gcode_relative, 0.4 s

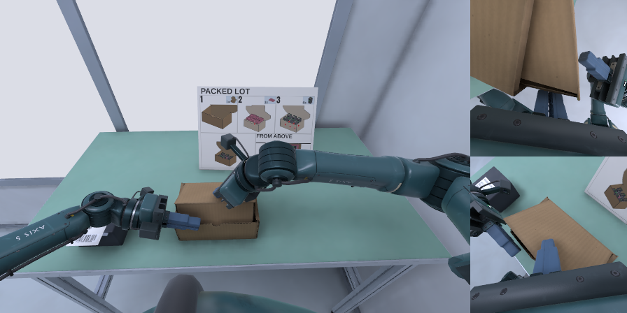R 441 -49 158, 42 46 -78, 73 -68 -1, 0. L 393 19 117, -20 -93 -31, 0 -31 95, 4. Base. Camera 112 -18 571, 73 -16 -67, -21 -98 0

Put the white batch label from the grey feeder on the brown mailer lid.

T1 G91 G1 X-11.0 Y2.0 Z-31.1
T2 G91 G1 X-9.0 Y59.2 Z9.8 A-0.1 B-0.7 C10.1 S28.0
